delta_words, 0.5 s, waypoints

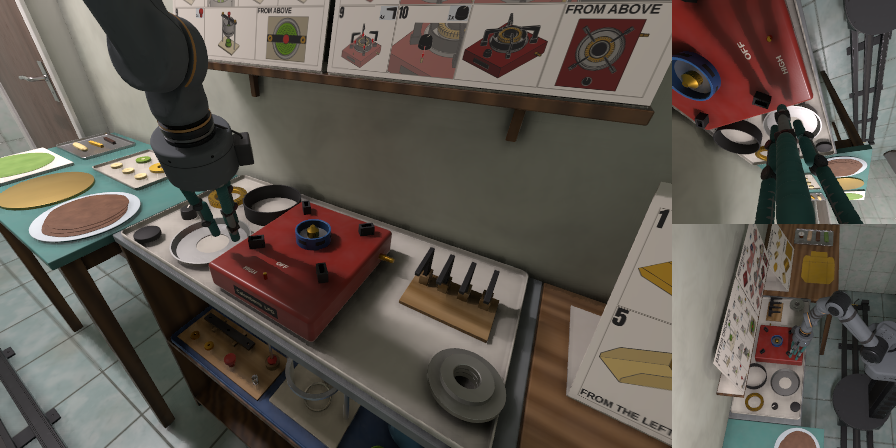R -193 316 459, -3 95 30, -26 28 -92, 29. Base. Camera 434, 0 56 83, 100 0 0

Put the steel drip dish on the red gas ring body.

R left 69 down 47 away 1 tipaway 10 ccw 18 tipright 6 close 11 B500500500
